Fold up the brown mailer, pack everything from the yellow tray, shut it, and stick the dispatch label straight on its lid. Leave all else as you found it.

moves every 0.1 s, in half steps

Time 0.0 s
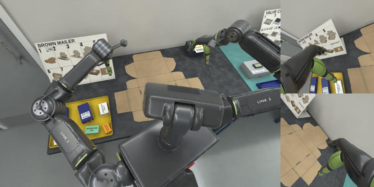C557 R567635393500600500445500584096t515488623i521606624m504606625r487607622l472604602e632605321 L447645387500600500555500417096t515512623i521394624m504394625r487393622l472396602e412620310

R500498498 L500498498
R500492498 L500492498
R500478498e500482500 L497478496e500480500
R497462496e500464500 L499462496e500464500
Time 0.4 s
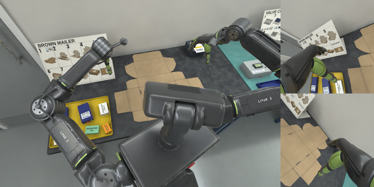C557 R567632394500600500445500584096t515488623i521606624m504606625r487607622l472604602e632604321 L447642387500600500555500417096t515512623i521394624m504394625r487393622l472396602e412618310

R497454496e500456500 L499456496e500456500
R497462496e502460500 L498464498e500462502
R500476498e502474500 L498476498e502476500
hold
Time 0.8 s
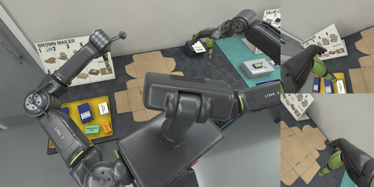C557 R567626394500600500445500584096t515488623i521606624m504606625r487607622l472604602e632595321 L447636387500600500555500417096t515512623i521394624m504394625r487393622l472396602e412610310

hold
R499496496
hold
hold
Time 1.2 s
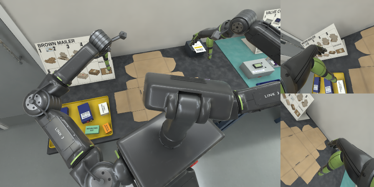C557 R567626393500600500445500584096t515488623i521606624m504606625r487607622l472604602e632595321 L447636387500600500555500417096t515512623i521394624m504394625r487393622l472396602e412610310

B497499498
B488495494
B475489487
B462484481
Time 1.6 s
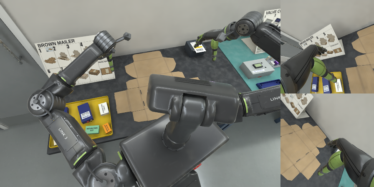C557 R575626389501600500447501585096t515488623i521606624m504606625r487607622l472604602e637596315 L455636385501600500553499415096t515512623i521394624m504394625r487393622l472396602e417610309

B452480476
B446478473
B443477471
B445478472
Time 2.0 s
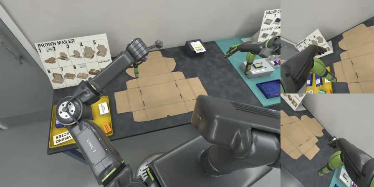C557 R607626367500600500455499589096t515488623i521606624m504606625r487607622l472604602e660596291 L487635374500600500546500411096t515512623i521394624m504394625r487393622l472396602e439610303

B451480475
B459483479
B469487485
B483493491
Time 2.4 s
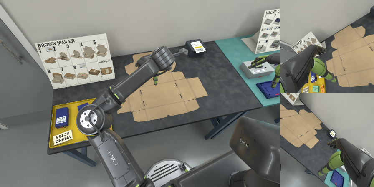C557 R626626352500600501460499592096t515488623i521606624m504606625r487607622l472604602e676595272 L506635365500600501541501409096t515512623i521394624m504394625r487393622l472396602e457610296

hold
hold
hold
hold
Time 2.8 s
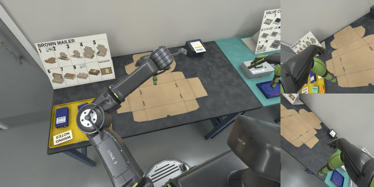C557 R624626353500600500460500592096t515488623i521606624m504606625r487607622l472604602e677595271 L505636367500600500541500409096t515512623i521394624m504394625r487393622l472396602e458610296

hold
hold
hold
hold
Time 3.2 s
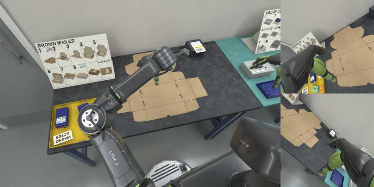C557 R626626352500600500460500592096t515488623i521606624m504606625r487607622l472604602e677595270 L506635366500600500541500409096t515512623i521394624m504394625r487393622l472396602e459610296

hold
L498498498
L504498497502500498500
L510500498501502494500
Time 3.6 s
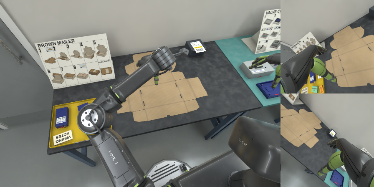C557 R625626353500600500460500592096t515488623i521606624m504606625r487607622l472604602e677595270 L507636366501600501541500409096t515512623i521394624m504394625r487393622l472396602e459610296

L514504502500502488500
L519504505501502484500
L526506508503502479500e498508500
L534508509504502473500e498510500
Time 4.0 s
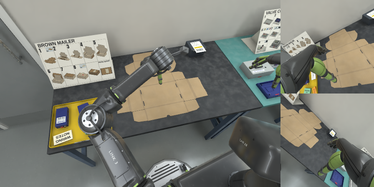C557 R625626353500600500460500592096t515488623i521606624m504606625r487607622l472604602e677595270 L512637368514599501539496408096t515512623i521394624m504394625r487393622l472396602e458612297

L540506508503502467500e496518501
L544504509502502461500e496522501
L548498510503500455500e494524499
L552496510502500449500e496532503
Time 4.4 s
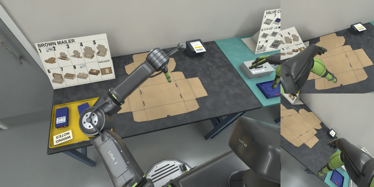C557 R626626353500600500460500592096t515488623i521606624m504606625r487607622l472604602e677596270 L524638371543590503535486407096t515512623i521394624m504394625r487393622l472396602e458617297

L557486511501500445500e496530501
L555480511500498439500e498532502
L553472512497494436500e496536499
L549460512497492430500e498538500
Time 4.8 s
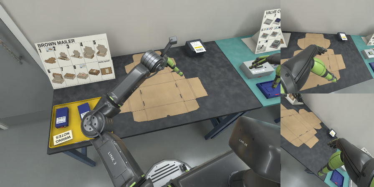C557 R626626353500600500460500592096t515488623i521606624m504606625r487607622l472604602e677595270 L537632374578562504527471408096t515512623i521394624m504394625r487393622l472396602e457624297

L541452516496492424500e498544498
L528444520493490420500e497544496
L516436522490488416500e502548498
L500430524490486413500e501554494
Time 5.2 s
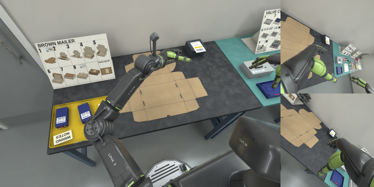C557 R625626353500600500460500592096t515488623i521606624m504606625r487607622l472604602e677595270 L543618379599507509511453412096t515512623i521394624m504394625r487393622l472396602e456633296

L484430527489484409500e503556493
L466432528489484407500e507562491
L448442529488484403500e513568492
L434456529488484401500e519570491
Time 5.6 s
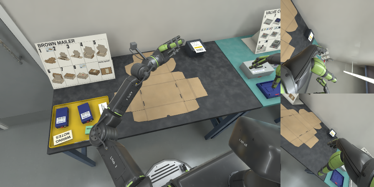C557 R626626353500600500460500592096t515488623i521606624m504606625r487607622l472604602e677596270 L534602386580444522485447416096t515512623i521394624m504394625r487393622l472396602e458646295

L420474529488482401500e527576490
L409492525488478401500e533578489
L402506520490476402500e540576487
L397512513490476404500
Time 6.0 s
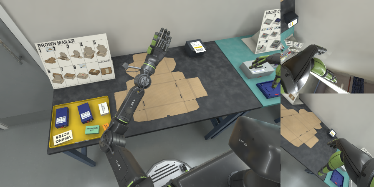C557 R626626353500600500460500592096t515488623i521606624m504606625r487607622l472604602e677595270 L512600393519409536463460416096t515512623i521394624m504394625r487393622l472396602e464661292

L394520509491474406500
L391518506493472410500e543534501
L395516501494472414500e534512509
L402512498493474418500e523492516
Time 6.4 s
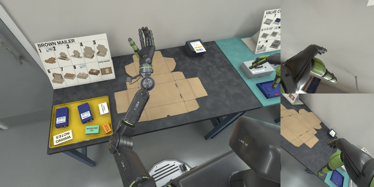C557 R626626353500600500460500592096t515488623i521606624m504606625r487607622l472604602e677595270 L487604394453420538460480410096t515512623i521394624m504394625r487393622l472396602e472669292

L416512494493476420500e518480523
L427510490494476424500e515468530
L443512485492476426500e513460532
L455514483488476429500e509452531
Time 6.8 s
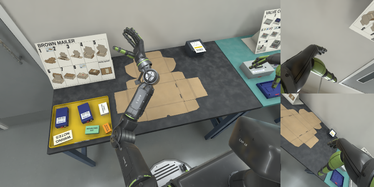C557 R626626353500600500460500592096t515488623i521606624m504606625r487607622l472604602e677596270 L470610392413461530470495405096t515512623i521394624m504394625r487393622l472396602e474663297

L468522479487478431500e507448529
L480534475485478432500e504448526
L488550474480480430500e502448522
L494562477476482431500e497452517
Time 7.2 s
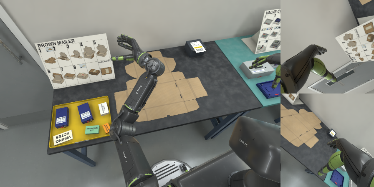C557 R626626353500600500460500592096t515488623i521606624m504606625r487607622l472604602e677595270 L466621387402512517482494402096t515512623i521394624m504394625r487393622l472396602e475653302

L497568482477486435500e491460510
L494576487480490440500e484472503
L492576491485492444500e477480496
L491576495487492445500e476488492
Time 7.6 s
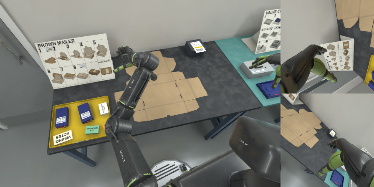C557 R626626353500600500460500592096t515488623i521606624m504606625r487607622l472604602e677595270 L466639385416554506485487402096t515512623i521394624m504394625r487393622l472396602e471646302

L491574495491492447500e474492490
L491570495494490448500e474496488
L493564495494488450500e476496488
L495556493496488450500e475500486
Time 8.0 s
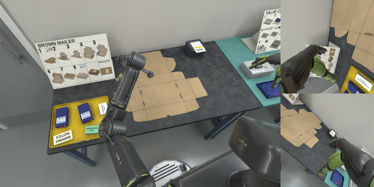C557 R625626353500600500460500592096t515488623i521606624m504606625r487607622l472604602e677596270 L466655384442581496488487402096t515512623i521394624m504394625r487393622l472396602e466645300

L495548493496486454500e477500485
L495544493497486456500e477500485
L497536492497486460500e479500485
L496528490498484464500e481502485
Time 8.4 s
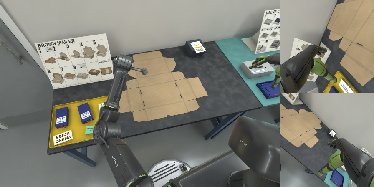C557 R625626353500600500460500592096t515488623i521606624m504606625r487607622l472604602e677596270 L466665383470595490495487401096t515512623i521394624m504394625r487393622l472396602e461645297

L498522490499484468500e484500488
L499518492499486472500e484500488
L499514494500488476500e489502492
L497510494498490478500e491500493
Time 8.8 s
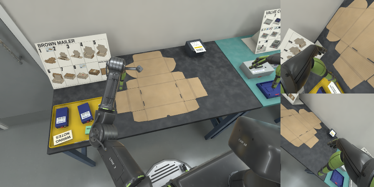C557 R625626353500600500460500592096t515488623i521606624m504606625r487607622l472604602e677596270 L467669382489599487501487401096t515512623i521394624m504394625r487393622l472396602e458645295

L497506494499492482500e493500495
L499502494500494488500
L499502496499496492500
L499500496499498496500
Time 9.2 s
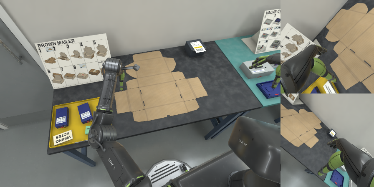C557 R625626353500600500460500592096t515488623i521606624m504606625r487607622l472604602e677596270 L467670381501599486505486401096t515512623i521394624m504394625r487393622l472396602e457646294

hold
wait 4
L497496496
hold
hold
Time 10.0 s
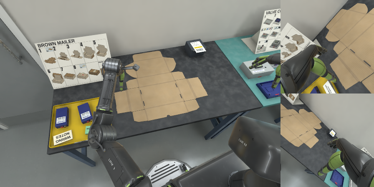C557 R625626353500600500460500592096t515488623i521606624m504606625r487607622l472604602e677596270 L467670381501599486505486401096t515512623i521394624m504394625r487393622l472396602e456646294

L499498496
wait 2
R500498498
R501500504
R502502512500500502500e507514519
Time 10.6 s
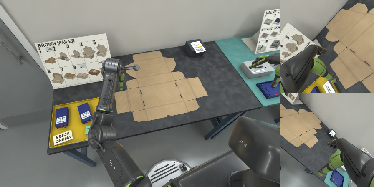C557 R626626354500600500460500592096t515488623i521606624m504606625r487607622l472604602e677596271 L467670381501599486505486401096t515512623i521394624m504394625r487393622l472396602e456646293

R502506522e511524533
R503512532500500502500e511528543
R503516540500500502500e512534551
R500520547500500502500e510540561
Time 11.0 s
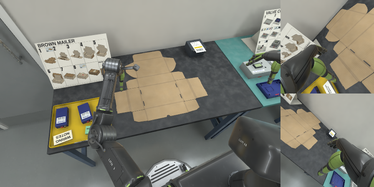C557 R627629362498600500460499592096t515488623i521606624m504606625r487607622l472604602e680602279 L467670381501599486505486401096t515512623i521394624m504394625r487393622l472396602e456646294

R495526554500500502500e506546572
R490532560498500502500e503554579
R484536565498500502500e496556584
R479544568496502503500e486558589
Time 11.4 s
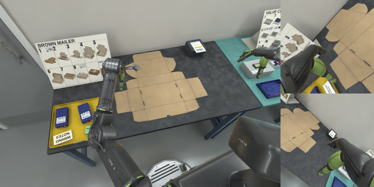C557 R624637376495600498460500592096t515488623i521606624m504606625r487607622l472604602e680613296 L467670381501599486505486401096t515512623i521394624m504394625r487393622l472396602e456646293

R471548570496502501500e480560588
R461552569496500499500
R450554567496500499500
R441556562495502497500
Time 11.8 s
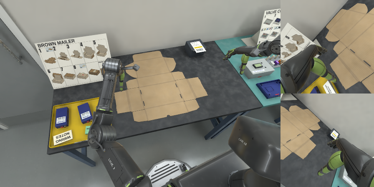C557 R616649391495600494461503592096t515488623i521606624m504606625r487607622l472604602e674626315 L467670381501599486505486401096t515512623i521394624m504394625r487393622l472396602e456646293

R436556555495502495500e446554580
R431552550495500495500
R430548542495500495500
R429546534497500492500
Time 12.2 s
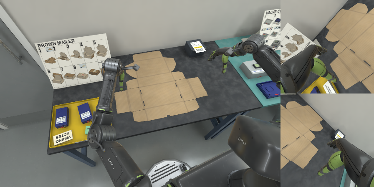C557 R602660402499599489462509592096t515488623i521606624m504606625r487607622l472604602e661636331 L467670381501599486505486401096t515512623i521394624m504394625r487393622l472396602e456646293

R430542528497500492500
R435534521499500494500
R442526516499500494500e445526535
R449522510499498494500e446526531
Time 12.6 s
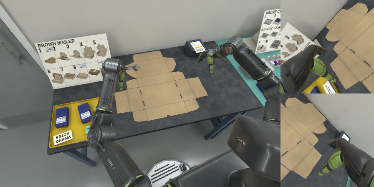C557 R589668407503599487462513591096t515488623i521606624m504606625r487607622l472604602e649642341 L467670381501599486505486401096t515512623i521394624m504394625r487393622l472396602e456646293

R460516505499498496500
R472510503499500496500
R484504501
hold
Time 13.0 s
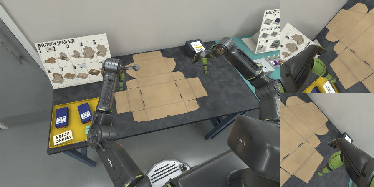C557 R584670408505599487462514591096t515488623i521606624m504606625r487607622l472604602e643645344 L467670381501599486505486401096t515512623i521394624m504394625r487393622l472396602e456646293

R497498496
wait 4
R499494494
hold
hold
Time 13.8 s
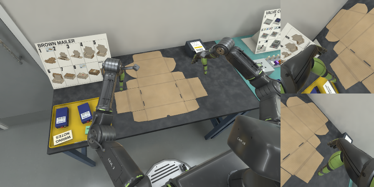C557 R584670407505599487462514591096t515488623i521606624m504606625r487607622l472604602e643645344 L467670381501599486505486401096t515512623i521394624m504394625r487393622l472396602e456646293

hold
R500538498502500500500 L496540499
R500580500 L494584499
R502604498 L496608499500502500500
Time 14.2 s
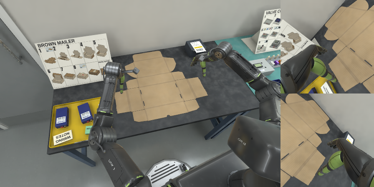C557 R584679408505599487462514591096t515488623i521606624m504606625r487607622l472604602e644648342 L466679381501599486505486401096t515512623i521394624m504394625r487393622l472396602e457650292

R500592498 L498594498e504538485
R501558496 L499560496
hold
hold
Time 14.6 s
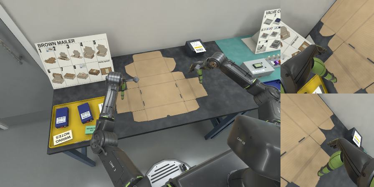C557 R584692408505599487462514591096t515488623i521606624m504606625r487607622l472604602e645653340 L466693382500599486504486401096t515512623i521394624m504394625r487393622l472396602e457656290

hold
hold
hold
R498498500
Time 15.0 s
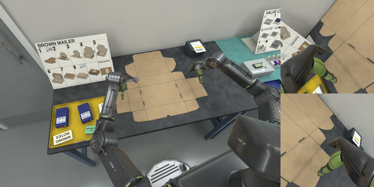C557 R584692408505599487462514591096t515488623i521606624m504606625r487607622l472604602e645653340 L466692382500599486504486401096t515512623i521394624m504394625r487393622l472396602e457656290

hold
L499498496
hold
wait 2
R499526496500504500500 L499526496500496500500
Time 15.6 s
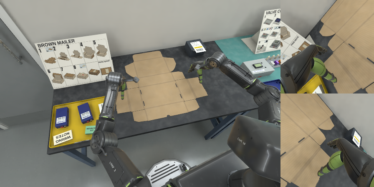C557 R584692408505599488462513592096t515488623i521606624m504606625r487607622l472604602e645653340 L466693382500599486504486401096t515512623i521394624m504394625r487393622l472396602e457656290

R501552494500508500500 L499552494500492500500
R501552494 L499552494
R499530496 L499532494
R499512496 L499514494
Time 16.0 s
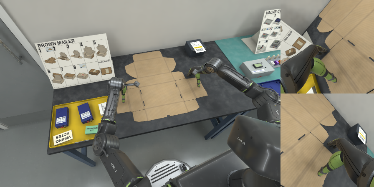C557 R584702408505599487465514593096t515488623i521606624m504606625r487607622l472604602e645656338 L466703381501599486508486401096t515512623i521394624m504394625r487393622l472396602e458660288

R499502496
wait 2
L500498498
hold
R499500496 L500500498
L499502496
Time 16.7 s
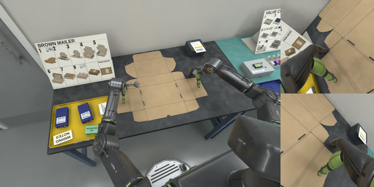C557 R584702407505599487465514593096t515488623i521606624m504606625r487607622l472604602e645656338 L466703381501599486508486401096t515512623i521394624m504394625r487393622l472396602e458661288

R499502496 L499504496
hold
R500502498
hold
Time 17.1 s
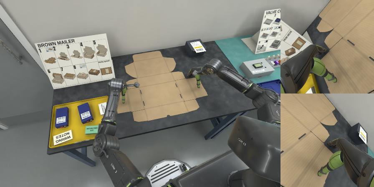C557 R584703407505599487465514593096t515488623i521606624m504606625r487607622l472604602e645657338 L466703381501599487508487401096t515512623i521394624m504394625r487393622l472396602e458661288

hold
hold
R501498484 L503502483
R503498469 L507500466498500498500
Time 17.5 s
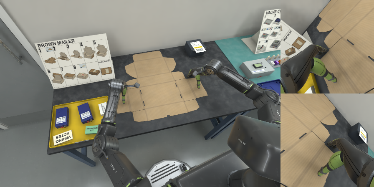C557 R584703405505599487465513593096t515488623i521606624m504607625r487607622l472604602e645657338 L467703379501599487508487401096t515512623i521394624m504392625r487393622l472396602e457661287

R508496450 L510500448
R514496437500502500500 L512500435
R517498428 L514500427
R515500429 L514498425
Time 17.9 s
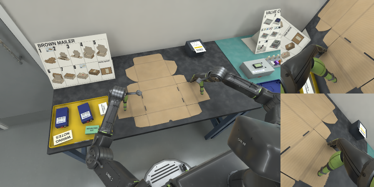C557 R587703392505599488466513593096t515488623i521606624m504608625r487607622l472604602e654655332 L469703366501599487508487401096t515512623i521394624m504392625r487393622l472396602e452666277

R515500429 L514498425m500502501
R515498429m500498501 L514500427
R515498429m500497501 L514500427m500503501
R515500429 L514500427
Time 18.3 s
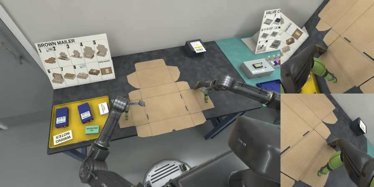C557 R590703377505599488465513593096t515488623i521606624m504607625r487607622l472604602e663650325 L473703351501599487508487401096t515512623i521394624m504393625r487393622l472396602e446670266

R517500428 L514500425
R517500428500500498500 L514500427m501503500e478500451
R515500429m500497500 L514500427
R513498431 L515498431
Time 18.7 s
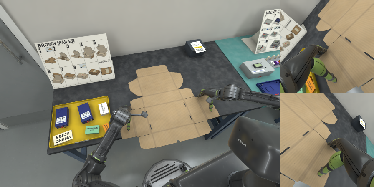C557 R593703362505599488465513593096t515488623i521606624m504606625r487607622l472604602e670642319 L476703336501599486508486401096t515512623i521394624m505394625r487393622l472396602e441670254

R512498447498502500500 L512498447
R507498466 L507498466m500501501
R502498486m501500500 Lm499500500
Rm500501500 L499498496m499500500
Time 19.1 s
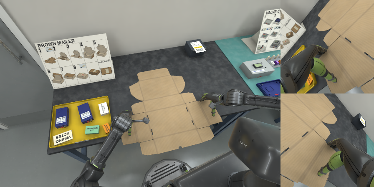C557 R595703356505599487466514593096t515488623i521606624m504605625r487607622l472604602e672637316 L477703330501599486508486401096t515512623i521394624m504394625r487393622l472396602e440670249

R500498498 Lm499500500
hold
Rm500501500 Lm500499500
Rm500501500
R500500498 L500500498
Rm500502500
hold
Lm500499500
R500500500
hold
